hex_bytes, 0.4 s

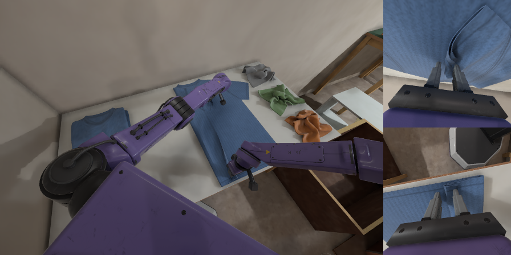R 194 648 178, 1 100 -1, -93 0 -37, 30. L 102 642 655, -20 85 49, -93 0 -38, 30. Base. Head 29 57. Camera 1471, 0 84 54, 100 0 0

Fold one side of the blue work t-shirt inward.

8057B47FD800800800AEB800800800800800800AE5800800800800800
